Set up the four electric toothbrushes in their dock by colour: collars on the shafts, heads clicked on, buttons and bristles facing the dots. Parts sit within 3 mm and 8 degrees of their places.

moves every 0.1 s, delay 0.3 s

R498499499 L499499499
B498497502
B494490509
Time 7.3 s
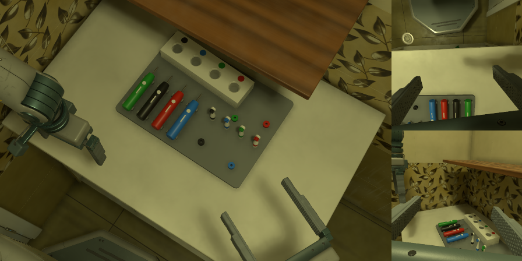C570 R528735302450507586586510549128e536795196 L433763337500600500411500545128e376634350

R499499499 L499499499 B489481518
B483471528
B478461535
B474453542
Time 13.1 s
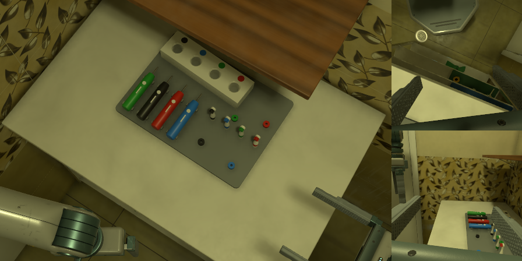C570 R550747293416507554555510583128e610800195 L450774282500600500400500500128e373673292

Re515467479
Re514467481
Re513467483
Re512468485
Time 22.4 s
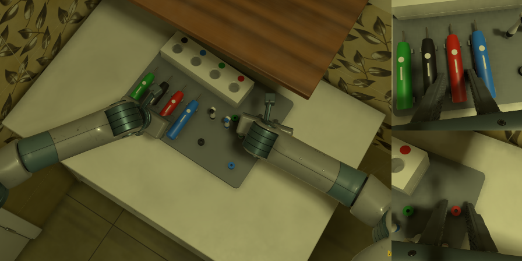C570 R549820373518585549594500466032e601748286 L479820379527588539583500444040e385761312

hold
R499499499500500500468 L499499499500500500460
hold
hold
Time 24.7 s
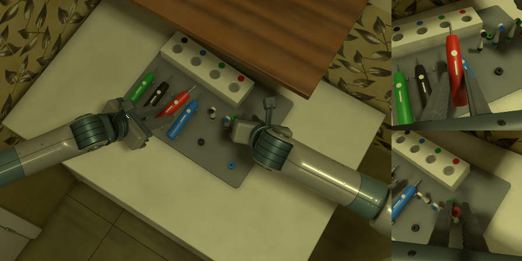C570 R530794365485580558597523493016e610740277 L482805373567561543557496418026e362768303

R468475483505487511500 L501491487512515484500
R469476483505488510500 L501491487512515485500e495532482
R470476483505488510500 L501490488512515485500e504549477
R469475482505487511500 L501491486513515485500
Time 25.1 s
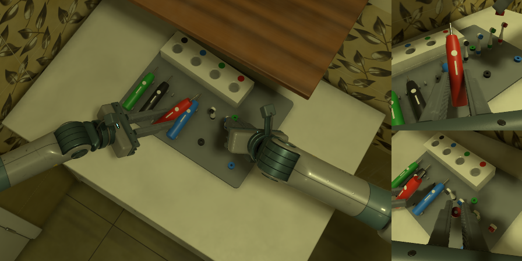C570 R520787360469574559594533508016e613740273 L483803368582545537542498409026e356772297

R469475482505487511500 L501490485513516484500
R470475482505487511500 L500490484513515484500
R474478484504489509500 L500490486511513486500
R480483488503492507500 L500492489509510489500
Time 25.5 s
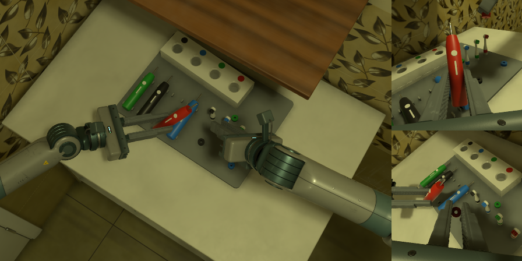C570 R509779354451566557586544524016e615740270 L484801364594524525524506403026e357788290

R487489492502495504500 L500494492506506493500
R493494495501497502500
R497497497
hold
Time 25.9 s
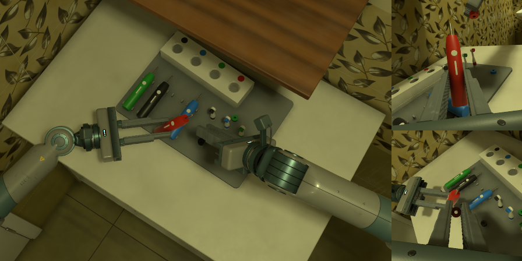C570 R503774350440559554580550534016e615740269 L484798361598510515514513402026e364799285

L499499499
hold
hold
R498498503
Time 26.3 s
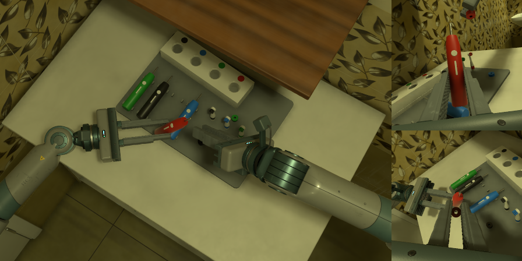C570 R502773350439558553579551535016e615740269 L484798360599508514512514402026e364800284

R497497507
R495496515
R494495521499501501500
R493496523e488496517
R493497522
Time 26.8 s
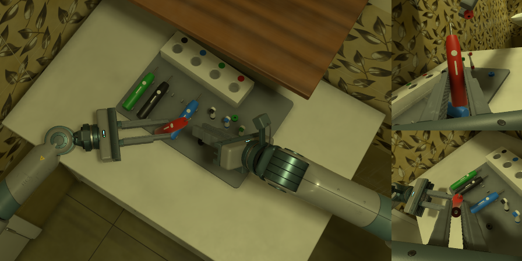C570 R501772352439558553579551536016e614740271 L484798360599508514512514402026e364800284

R494500516
R494502510
R494504504
R494506501
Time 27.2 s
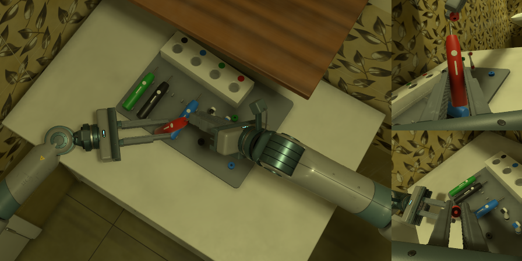C570 R500772359438558553578552534016e611739275 L484798360599508514513514402026e364800285

R494507500
R493507499
R494506499
R495504499
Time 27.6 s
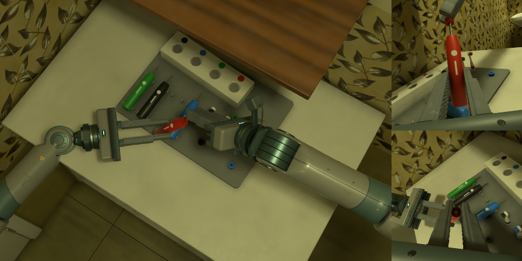C570 R498774361438558553578552534016e610740277 L484798360599508514513514402026e364800285

R497502499
hold
hold
hold
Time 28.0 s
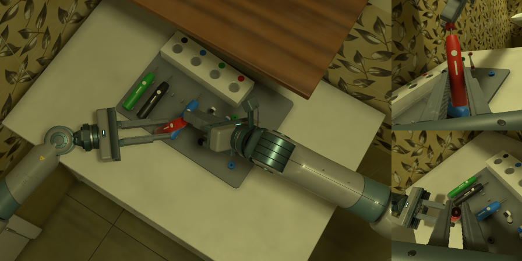C570 R496776361438558553578552534016e609741278 L484798360599508514513514402026e364800285

R498500499
R497502499
R495505499
R494507499
R493508499
R494508500
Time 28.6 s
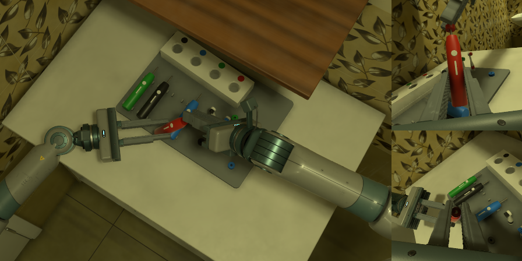C570 R496777361438558553578552534016e608742278 L484798360599508514513514402026e364801284

R495506499
R496504499500500500516
hold
R498500499
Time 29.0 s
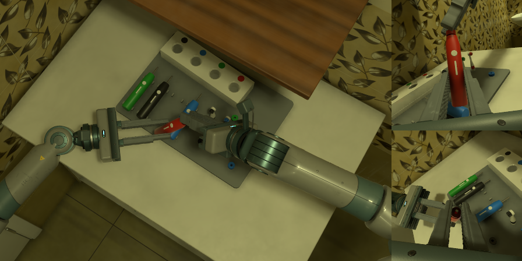C570 R494779361438558553578552534016e607743280 L484798360599508514513514402026e364800285

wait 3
R500498499
R502496497
R506492496
R512486492
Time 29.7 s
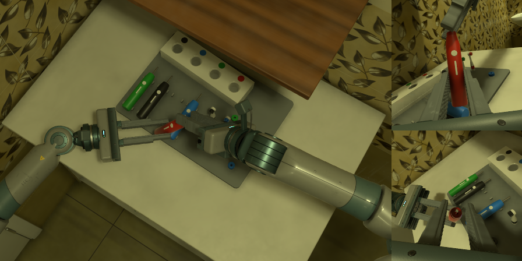C570 R494780361438558553578552534032e607744280 L484798360599508514512514402026e364800285

R520483490500500498500
R531489487501499495500
R541498485503497490500
R552512483504496485500
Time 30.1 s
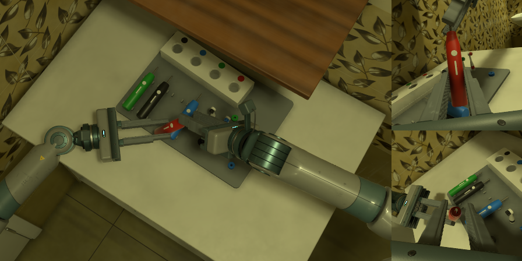C570 R498776359439559553579551534032e610742277 L484798360599508514512514402026e364800285

R560522482505495481500
R563530483505494479500
R562535485505494479500
R557542489505494480500e515500472
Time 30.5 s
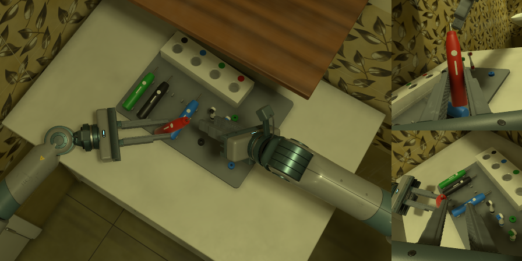C570 R512779355445564554584539539032e617739267 L484798360599508514512514402026e364800285

R551549493505495481497e511504478
R544553497504495482500
R538553499504496484500
R529544500503497487500
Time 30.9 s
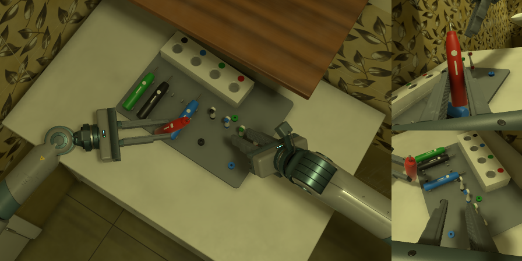C570 R531792351457572554587517546031e623739256 L484798360599508514512514402026e364801285

R520532500502498491500
R511518500
hold
hold
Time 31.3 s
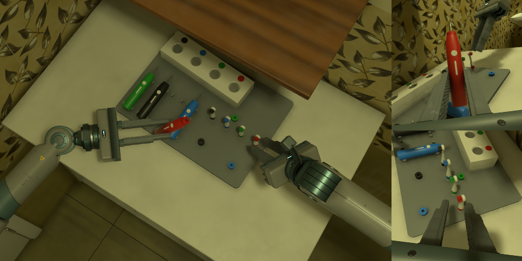C570 R543808351467576556586501550029e624743253 L484798360599508514512514402026e364801285

hold
hold
R498502501
R496506503500499500500
R493512507501498500500
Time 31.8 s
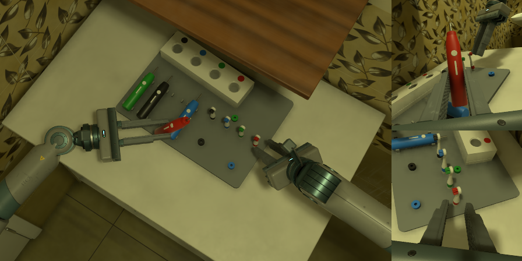C570 R544809351467576556586500550029e624743253 L484798360599508514512514402026e364801285

R491516511
R490518513
R491518513500499499500
R491515511
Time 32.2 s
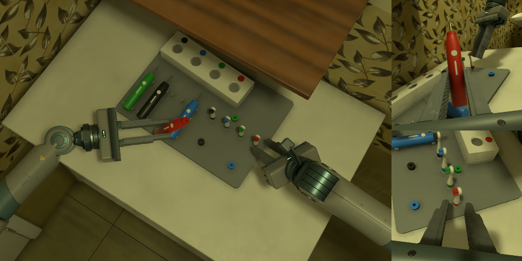C570 R542813354466576556586500552029e623745256 L484798360599508514513514402026e364801285

R493512509
R495508506
R497505503
R498502501
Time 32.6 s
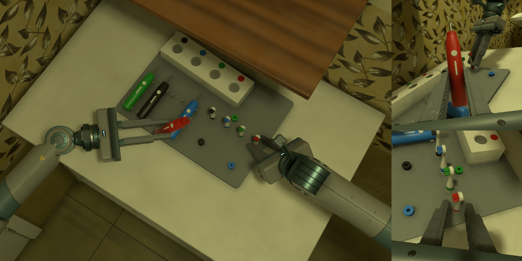C570 R540818358466577555585500553029e620747261 L484798360599508514512514402026e364801285

hold
hold
hold
R499499499500500500471
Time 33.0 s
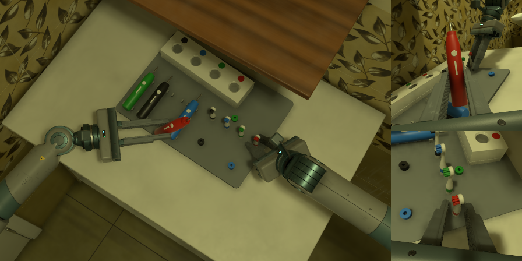C570 R539820359467576555585499552029e619748262 L484798360599508514512514402026e364801285

hold
hold
hold
hold
hold
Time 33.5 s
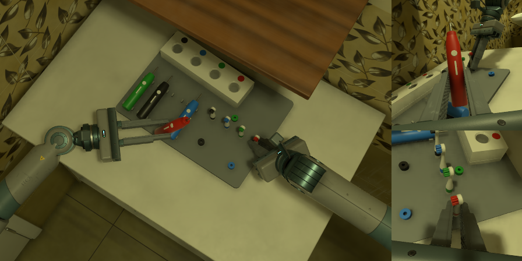C570 R539820359466576555585500552012e619748262 L484798360599508514512514402026e364801285

R499496499
R499493499
R499486499
R499480499
R500474497
R500470495500501501500
R499468492499504503500
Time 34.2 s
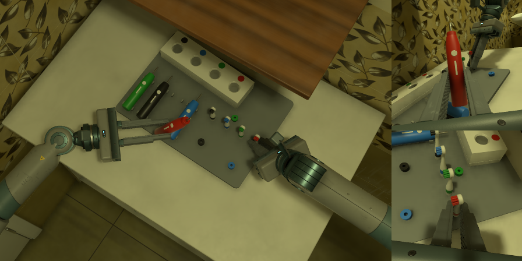C570 R539818359466577555585500552012e619747262 L484798360599508514512514402026e364801285

R495467491498507506500
R487468493498511510500
R481470496497514513500
R477472498496517515500
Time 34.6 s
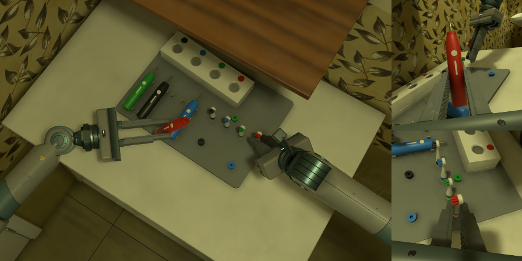C570 R539809357466576555586501550012e621744259 L484798360599508514512514402026e364801285

R475473500496518515500
R474474500496518515500
R474474500496518515500
R474473500496518516500
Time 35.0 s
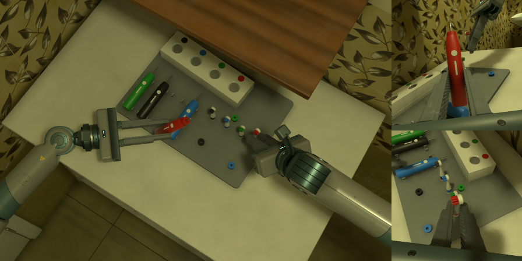C570 R533798356465573559593518533012e620743261 L484798360599508514512514402026e364801285

R474473500496518516500
R474474500496518516500
R475474500496518516500
R475475500496517515500
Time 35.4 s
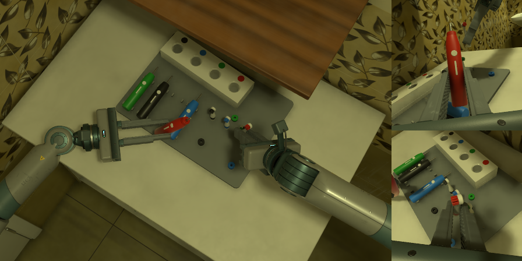C570 R526791357465570562593533516012e618743265 L484798360599508514512514402026e364801285

R478476500497516514500
R481481500498513511500
R487486500498509508500
R492492499499505505500
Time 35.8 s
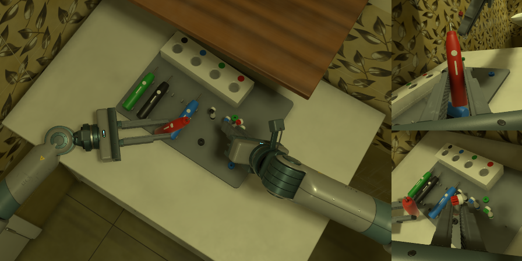C570 R517782357466567566586551494012e614744271 L484798360599508514512514402026e364801285

R496495499
hold
hold
hold
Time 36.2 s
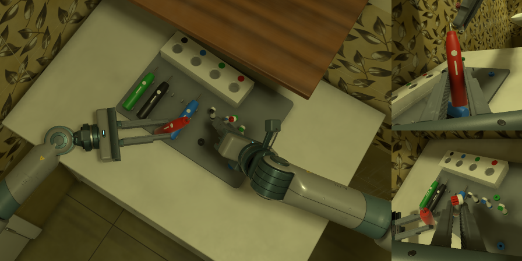C570 R514779357466565568581556486012e612744274 L484798360599508514512514402026e364801285

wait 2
R497497499
R493495500
R486490502
R479486504500499500500
R475483505
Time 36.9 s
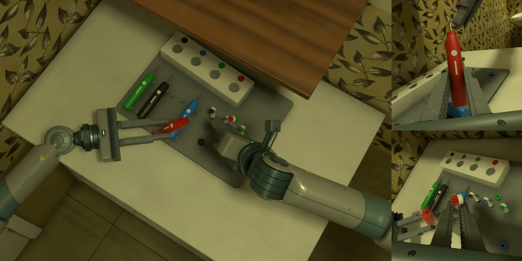C570 R513779357466565568581557486012e612744274 L484798360599508514512514402026e364801285

R473482505501498500500
R476485504e484492519
R479490502
R485495501
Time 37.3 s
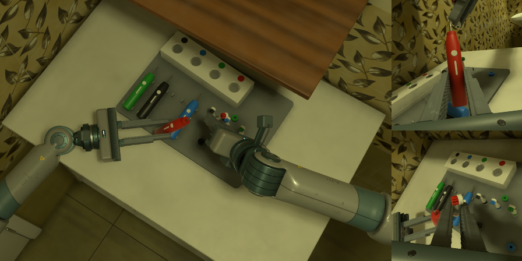C570 R506774359465565568581557487012e607743280 L484798360599508514513514402026e364801285

R489500500
R492504500
R493506499
R494507499
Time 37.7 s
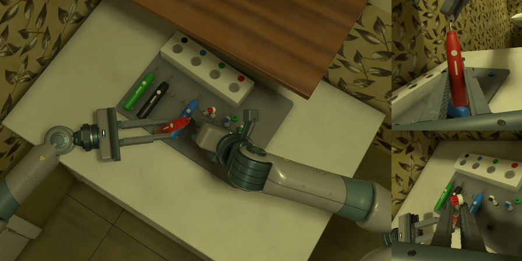C570 R501772360465565568581557488012e603741285 L484798360599508514512514402026e364800285

R494507499
R495506499
R496504499
hold
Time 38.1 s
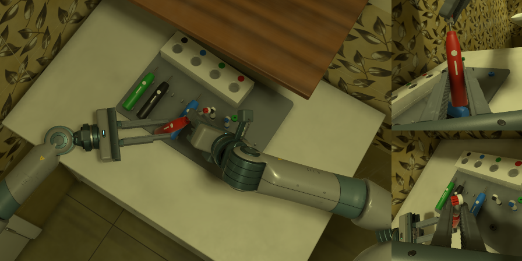C570 R499775360465565568581557488012e601742286 L484798360599508514512515402026e364800285

hold
hold
R497502499499499500500 L502496499500501499500
R496504499 L503495499500501498500
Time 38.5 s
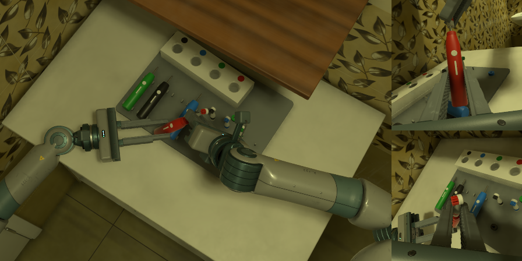C570 R498775360465564568581557488012e601743287 L483798360599509514512514402026e364800284

R493508500 L505493499501501497500
R491512500498499501500 L506491499501500496500
R489515501 L508489498501500496500
R487518501497498501500 L510485498501501495500
R487517500 L511484497
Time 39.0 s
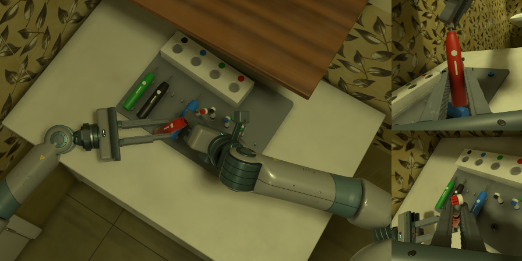C570 R497777361465565568581557488012e600744287 L484798361599507513512514402026e365801284

R487517499
R490514498 L510484496501502496500
R493510497498498501500 L508486496501502497500
R496505496499499500500 L505490496501502498500
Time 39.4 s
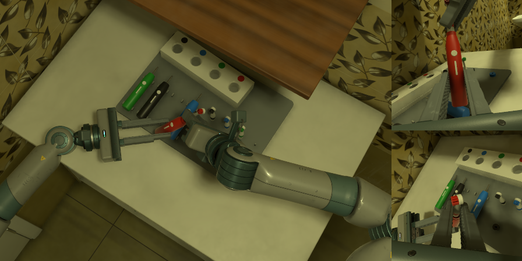C570 R496778362465565567581557488012e599745288 L484799361599507514513514402026e365801284

R499500495500499500500 L502494497501501500500
R500498495500500500500 L500497497501501500500
R501497497 L499499498
R501497498500500500500 L498500499500500500500
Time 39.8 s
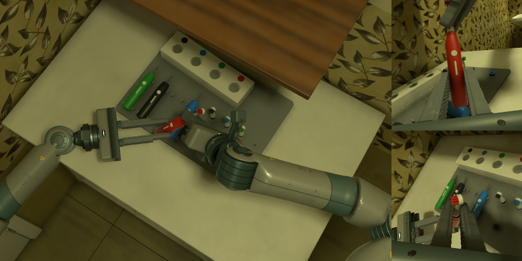C570 R496778361464565568581557488012e600745288 L484798361599508514513514402026e364801284

hold
hold
hold
R501497498500500500534
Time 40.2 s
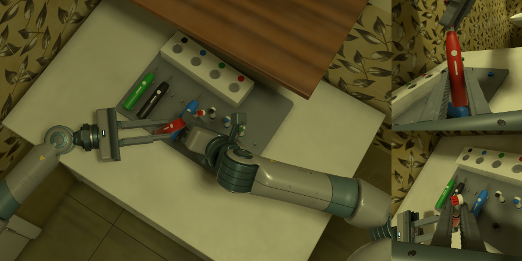C570 R496778361464564568581557489012e600745287 L484798360599508513512514402026e364801285

hold
hold
hold
hold
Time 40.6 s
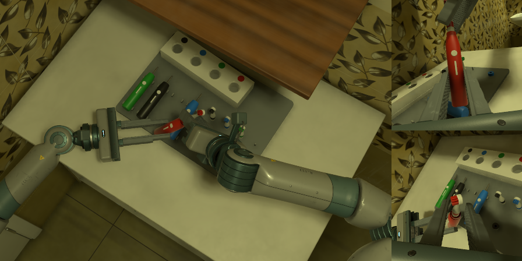C570 R497777360464565567581557488046e600744287 L483799360599508513512514402026e364801284

hold
R499499499
R496498497502499499500 L499495496499502499500
R492495493504498498500 L497491492497505498500
R485491487507494496500 L494484486494510497500
R479487481510490495500 L491478480491514496500
R474483478513486494500 L488473475489517495500
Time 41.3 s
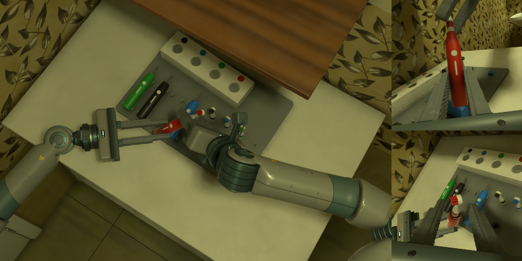C570 R496777360464564568582557490046e600744287 L483798360599508512510513401026e364800285

R472481475514484493500 L486471471487519495500
R471480474514482493500 L484470470486521494500
R470480474514481494500 L483468470486521494500
R470480474514480495500 L483468471486521494500
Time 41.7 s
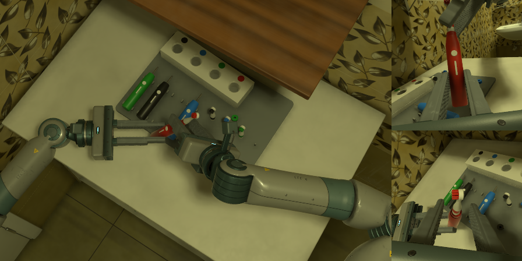C570 R489772354459557571585551508046e598744289 L480791353600504494494501400026e364797287

R470480474513479495500 L483468471487521495500
R471480473512478496500 L483468471487521495500
R471480474511478497500 L482469471487521495500
R472481474511478498500 L482468471486521494500
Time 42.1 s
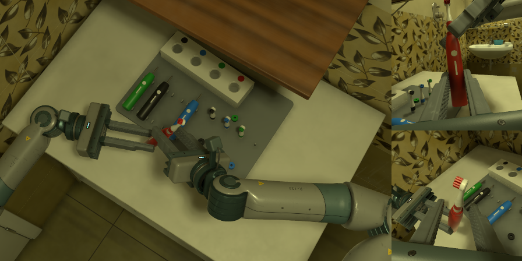C570 R479766346448550569584542533046e598742289 L474781344596495471471487405026e365794291

R472481474510478498500 L482468472486521494500
R473482475509478499500 L482470473487520494500
R475483477507480500500 L483472475488519495500
R480486481505484500500 L486477480490515496500
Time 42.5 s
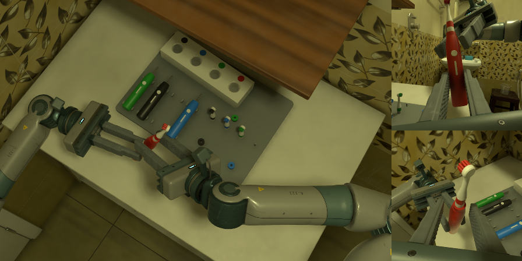C570 R471761339435544562576535555046e599739289 L469772336588485454452477416026e368791294

R485489486504488500500 L490483486493511497500
R491494491 L494490491
hold
hold
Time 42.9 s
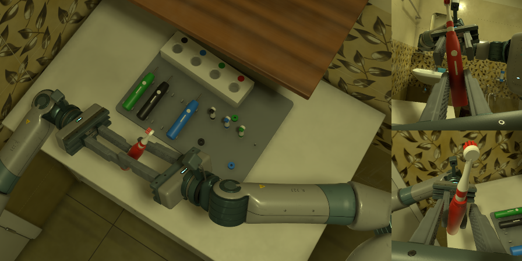C570 R463756332424541550563529572046e599735289 L464764329576474440435470430026e371791295

hold
hold
R500499499500500500460
R500499499500500500460
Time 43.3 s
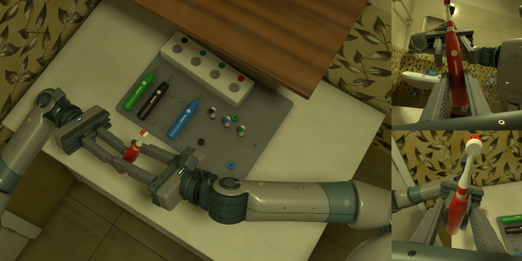C570 R462755331422540547560528575046e599735289 L463763327574472438432469433026e371791295

R500499499500500500466
hold
hold
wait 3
R500500498
